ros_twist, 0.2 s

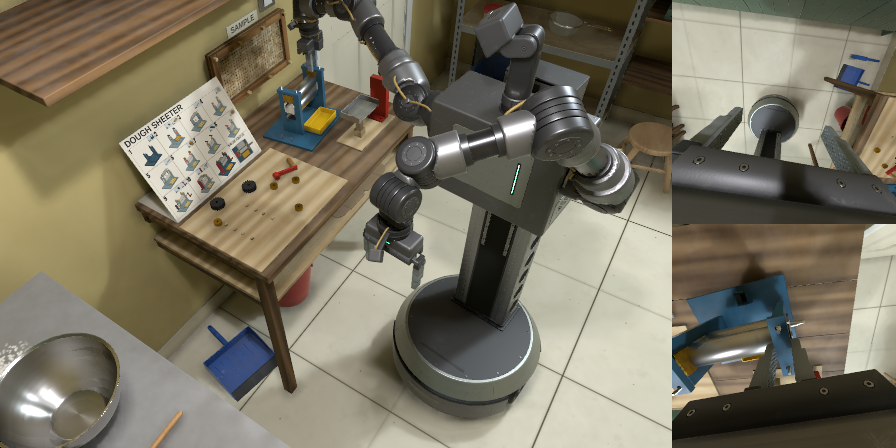R -122 -848 193, 0 0 -100, -97 -25 0, 21. L 528 7 328, 0 0 -100, 0 -100 0, 110. Base. Camera 1096 406 1213, -49 -48 -73, -66 75 -5

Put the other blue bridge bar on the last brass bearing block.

right_twist: {linear: {x: 0.004, y: 0.000, z: -0.004}, angular: {x: 0.01, y: -0.04, z: 0.00}}
right_gripper: {position: 0.034}
left_twist: {linear: {x: 0.000, y: 0.000, z: 0.000}, angular: {x: 0.00, y: 0.00, z: 0.00}}
left_gripper: {position: 0.110}
cmd_vel: {linear: {x: 0.000, y: 0.000}, angular: {z: 0.00}}
